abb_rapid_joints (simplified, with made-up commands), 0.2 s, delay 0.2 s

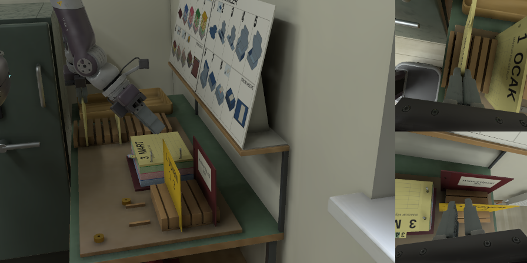R joints -3 18 46 100 26 -27 139, 517 -210 973, 64 -17 -75, 14 -93 34, 16. L joints -5 28 30 119 102 -23 172, 337 247 924, 0 38 -93, 100 0 0, 5. Torso joints 781. Base. Camera 374 -1288 1391, 21 91 -37, 97 -23 -2
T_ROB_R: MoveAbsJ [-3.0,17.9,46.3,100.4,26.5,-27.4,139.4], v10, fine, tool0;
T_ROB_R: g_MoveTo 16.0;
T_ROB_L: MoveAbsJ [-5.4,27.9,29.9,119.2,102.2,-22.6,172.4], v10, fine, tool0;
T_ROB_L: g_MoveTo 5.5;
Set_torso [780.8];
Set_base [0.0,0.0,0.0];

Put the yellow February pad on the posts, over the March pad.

T_ROB_R: MoveAbsJ [-3.0,17.9,46.4,100.4,26.4,-27.5,139.4], v10, fine, tool0;
T_ROB_L: MoveAbsJ [-7.7,23.7,16.0,129.3,120.8,-26.0,154.5], v300, fine, tool0;
T_ROB_L: g_MoveTo 0.5;
Set_base [-0.2,0.0,0.0];
